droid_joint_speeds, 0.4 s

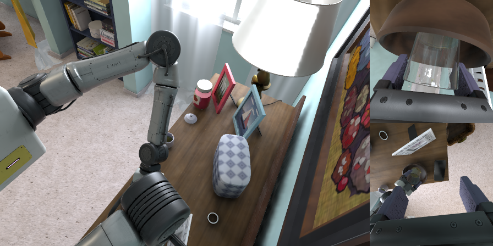R joints 107 0 -83 66 -77 103 -111, 541 82 1200, 0 0 -100, 0 -100 0, 94. L joints -61 130 21 127 137 -2 123, 403 211 901, 19 -64 -74, 93 35 -6, 79. Torso joints 321. Camera 606 -12 1707, -25 58 -78, 86 50 9

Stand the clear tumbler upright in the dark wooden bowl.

[0.00, 0.00, 0.00, 0.00, 0.00, 0.00, 0.00, 0.00, 0.00, 0.00, 0.00, 0.00, 0.00, 0.00, 0.00, 0.04, 0.000]
